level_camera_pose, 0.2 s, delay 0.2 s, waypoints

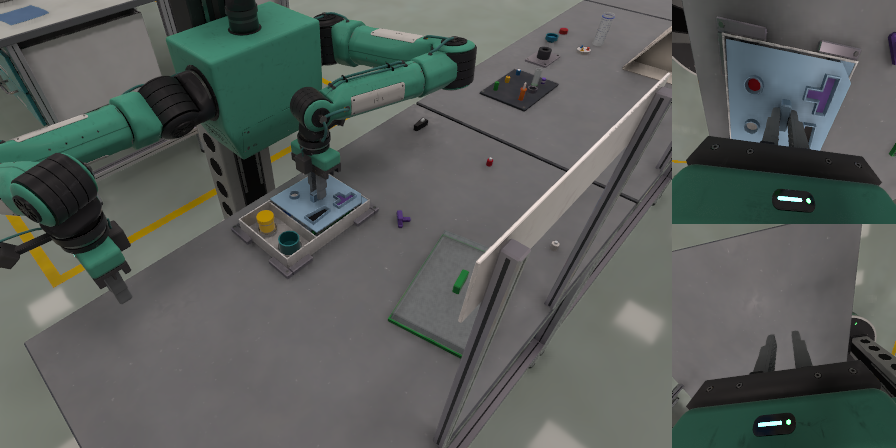R -360 565 422, 0 100 0, -70 0 71, 23. L -60 680 777, 0 100 -5, 70 -4 -71, 13. Base. Camera 749, -2 71 70, 100 3 0
R410641356500600500430500571023 L485670444500600495570496429013 B500500500

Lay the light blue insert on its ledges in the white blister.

R410641356500600500429500571023 L485671445501600495570496429009
